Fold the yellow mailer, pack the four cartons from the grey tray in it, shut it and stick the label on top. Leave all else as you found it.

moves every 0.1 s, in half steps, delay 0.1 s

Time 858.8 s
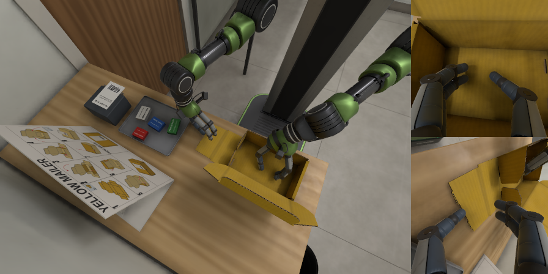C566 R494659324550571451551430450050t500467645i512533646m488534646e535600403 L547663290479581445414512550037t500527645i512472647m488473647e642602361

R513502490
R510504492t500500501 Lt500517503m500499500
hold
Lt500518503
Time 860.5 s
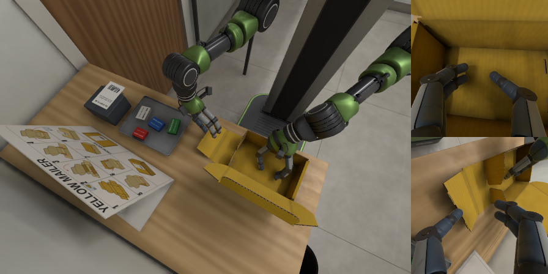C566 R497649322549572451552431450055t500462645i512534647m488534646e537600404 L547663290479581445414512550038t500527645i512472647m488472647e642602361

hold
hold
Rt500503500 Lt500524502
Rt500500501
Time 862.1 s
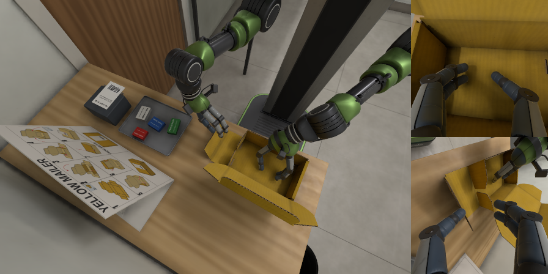C566 R501643321554566448547425454051t500465646i512533647m488534646e537600404 L548663290479581445414511550040t500530645i512472647m488473647e643602362

R469572531488514479500t500501499 Lt500522502m500499500
R506572506497524483500
R536550482503522489500 Lt500522502
R549518473502516495500
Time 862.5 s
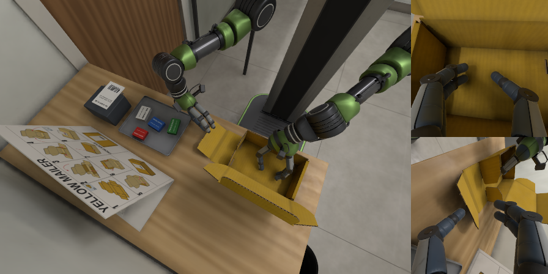C566 R494653327558554438533416458051t500465646i512533647m488534646e535600406 L548663290479581445414511550040t500529645i512472647m488472647e643602362

R547482469502512499500
R540458473500514500500
R539436471499520498500
R543426469496528497500t500501500
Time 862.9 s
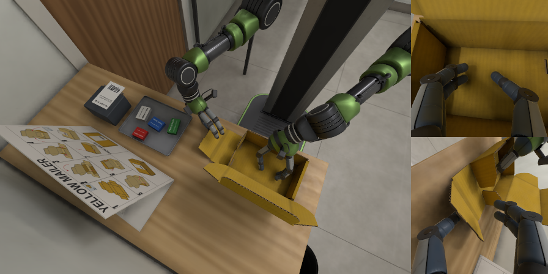C566 R502652322552553433528416454051t500465645i512533647m488534646e540601409 L548663290479581445414511550040t500529645i512472647m488472646e643602362

R547430465496542493500
R547442465498552485500t500502500 Lt500522503
R537462468501556477500
R523480476501556470500t500503500 Lt500521503
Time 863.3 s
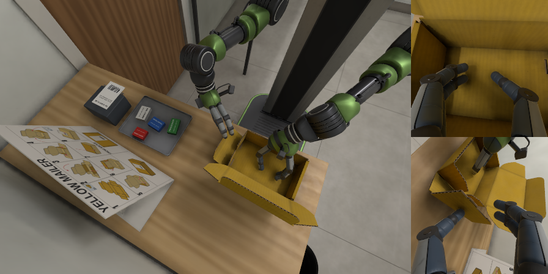C566 R510640316537551422513414450052t500464645i512533647m488534646e548602415 L548663290479581445414511550040t500529645i512472647m488472646e643602362

R510494481505552463500
R503500485506548458500
R499504487508544452500
R497504490509540449500 Lt500522502
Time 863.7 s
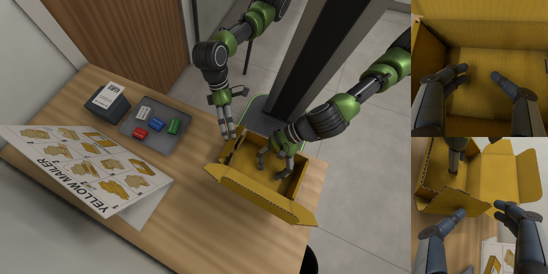C566 R513637313519548414478417449050t500467645i512533647m488534646e551603419 L547663290479581445414511550040t500529646i512472647m488472647e643602362

R496504493508538448500
R496504493507538446500t500499500
R497506495508536445500
R498508497508534445500
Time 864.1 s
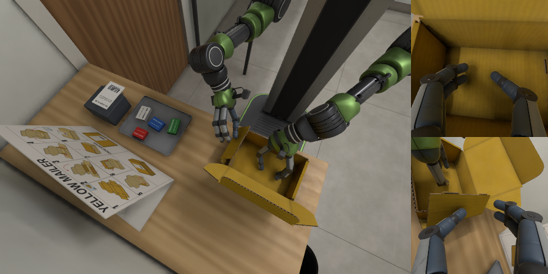C566 R513637311512547412442432456049t500468645i512533647m488534646e550603418 L547663290478581446414511550040t500529646i512472647m488472647e643602362

R499510498508534445500t500498500
R500514500507534443500
R500516500507532443500
R498518501506530444500t500498501
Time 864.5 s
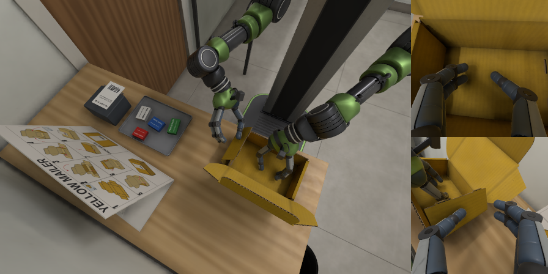C566 R513638311509548413414460469049t500467645i512533647m488534646e550603418 L547663290478581446414511550040t500529646i512472647m488472647e643602362

R498520501505530442500t500497501
R498520501505530442500
R501520502502530442500 Lt500522501
R501520502500528443500t500497500
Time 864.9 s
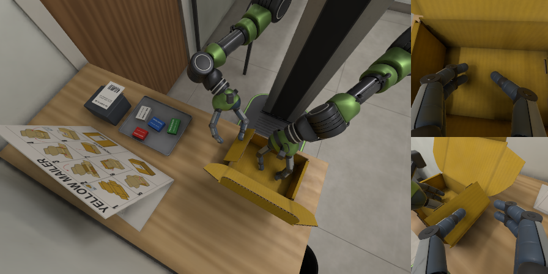C566 R513641312510547412401494486050t500466646i512533647m488534646e550603418 L547663290478581446414511550040t500529646i512472647m488472647e643602362

R504520503500528443500
R505518502502530442500t500498500
R510518501504530441500
R514516501506530442500
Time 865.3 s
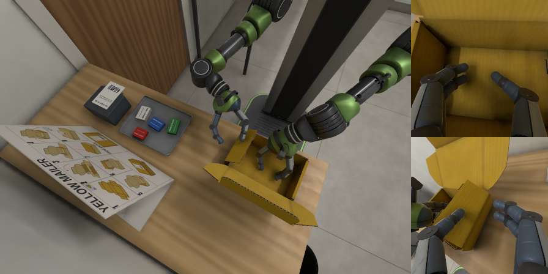C566 R514644313510544411405530504052t500465646i512533647m488534646e552603420 L548663290479581445414511550040t500529645i512472647m488472646e643602361

R516516500507528443500 Lt500521502
R519516501509528442500t500500499
R519514501509528442500
R519514501509526447500 Lm500500501
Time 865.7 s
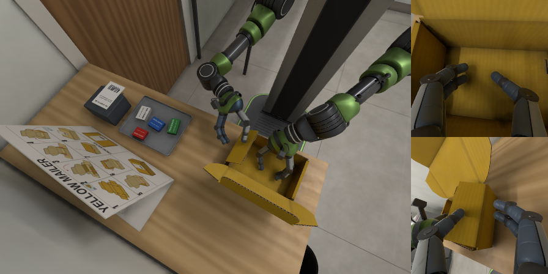C566 R517647313510544411424561522052t500465646i512533647m488534646e555602423 L548663290479581445414511550040t500529645i512472647m488472646e643602361

R512510500506516465500 Lt500521503
R504506500502508483500t500500501
R499504498t500501501
hold
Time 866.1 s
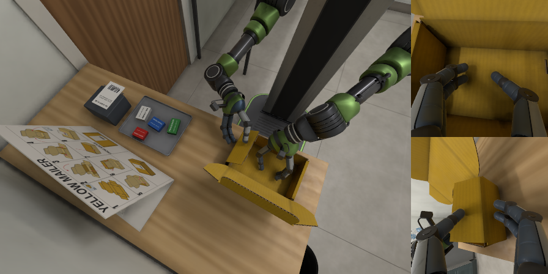C566 R520648313511545412445577532052t500465645i512533647m488534646e558602426 L548663290479581445414511550040t500530645i512472647m488473647e643602361

L502532503
hold
Lt500520502
R495504496t500501500 Lm500499500
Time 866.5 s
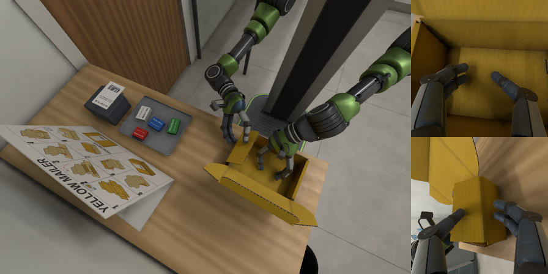C566 R520648314511545411445577532051t500465646i512533647m488534646e558602426 L548663290479581445414511550040t500529646i512472647m488472647e643602362

R494506497
Rt500502500
hold
hold
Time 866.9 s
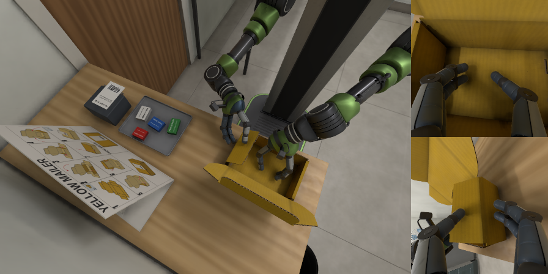C566 R520648313511545411445577532051t500465646i512533647m488534646e557602425 L548663290479581445414511550040t500529646i512472647m488472647e643602362

Lm500499500
R502508495503500505500
R515518485508500514500
R523526480515500524500
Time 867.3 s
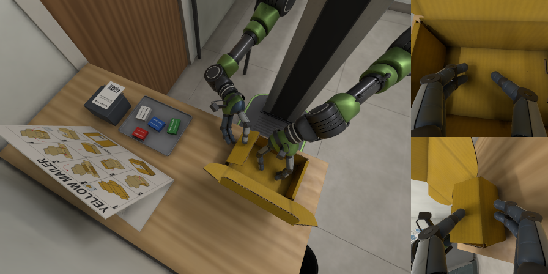C566 R520649313510546412443576533051t500466646i512533647m488534646e557602425 L548663290479581445414511550040t500529646i512472647m488472647e643602362

R522526481520500532500
R514520488524500539500
R510514490526500543500
R511516491526500543500
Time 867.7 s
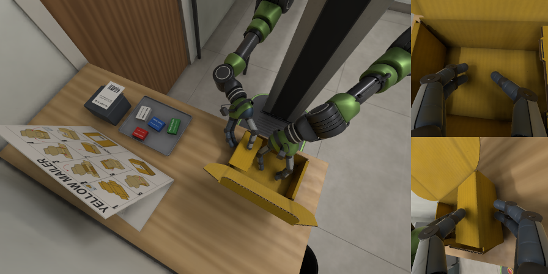C566 R523653311499557418430558541050t500467646i512533647m488534646e558602428 L548663290479581445414511550040t500529646i512472647m488472647e643602362

R510516490526500543500
R507516492523500537500 Lt500519502
R502510495514500524500
Rt500500499
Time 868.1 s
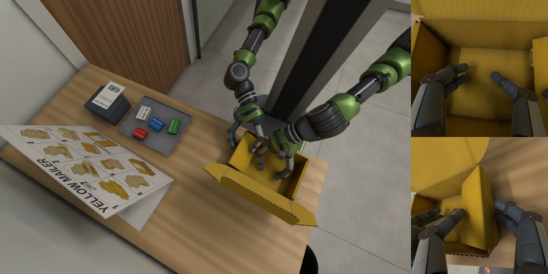C566 R525655310483567428418532548050t500467646i512533647m488534646e558602432 L548663290479581445414511550040t500529646i512472647m488472647e643602362

Lm500500499
hold
hold
R503514496510500513500t500499500i500495500m500495500 Lm500500501
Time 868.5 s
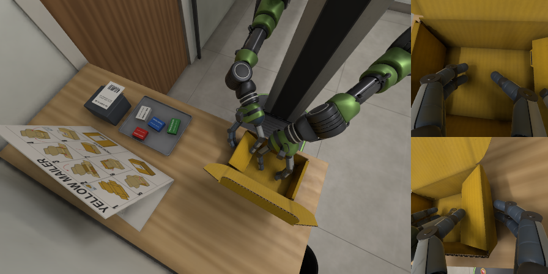C566 R525656310482567428418529548050t500466645i512533647m488534646e558601432 L547663290479581445414511550040t500529646i512472647m488472646e643602362

R506522494516500525500t500499501 Lm500500501
R502524495517500531500i500495500
R493522499517500530500i500495500m500495500
R488522502515500526500i500495500m500501500
